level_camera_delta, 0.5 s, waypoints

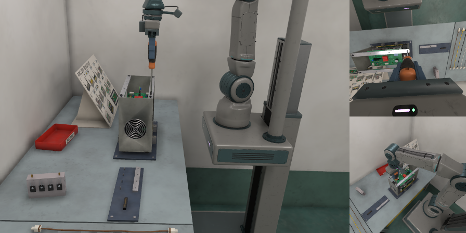R -70 226 1137, 0 100 0, 5 0 -100, 31. Base. Camera 639, 2 38 93, 100 -6 0

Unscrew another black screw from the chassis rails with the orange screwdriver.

R499496501500584500490 B500500500
